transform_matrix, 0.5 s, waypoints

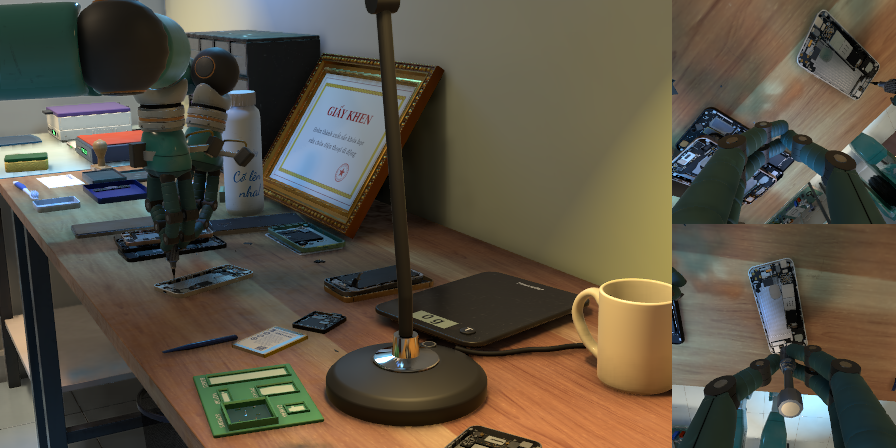R 499 -83 74, 0 -1 -100, 15 -99 1, 4, tips 0 -11 144, 12 11 146, -12 11 146. L 564 48 52, -28 -13 -95, -70 -65 30, 0, tips 0 5 145, 12 -3 147, -12 -5 146. Base. Camera 172 -1256 391, 43 87 -25, 90 -45 -2
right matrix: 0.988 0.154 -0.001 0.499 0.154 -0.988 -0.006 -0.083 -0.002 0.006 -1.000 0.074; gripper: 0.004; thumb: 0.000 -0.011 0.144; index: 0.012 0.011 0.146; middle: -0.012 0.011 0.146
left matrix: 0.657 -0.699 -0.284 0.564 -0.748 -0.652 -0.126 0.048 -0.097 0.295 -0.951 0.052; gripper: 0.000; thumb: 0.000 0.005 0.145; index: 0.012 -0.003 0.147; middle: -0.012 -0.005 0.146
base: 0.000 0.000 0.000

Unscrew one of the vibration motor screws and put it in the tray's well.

right matrix: 0.988 0.155 0.000 0.499 0.155 -0.988 -0.006 -0.083 0.000 0.006 -1.000 0.068; gripper: 0.000; thumb: 0.000 0.009 0.134; index: 0.012 -0.006 0.138; middle: -0.012 -0.006 0.138
left matrix: 0.666 -0.690 -0.284 0.564 -0.739 -0.662 -0.125 0.047 -0.102 0.293 -0.951 0.053; thumb: 0.000 0.003 0.144; index: 0.012 -0.001 0.146; middle: -0.012 -0.004 0.145
base: 0.001 0.000 0.000
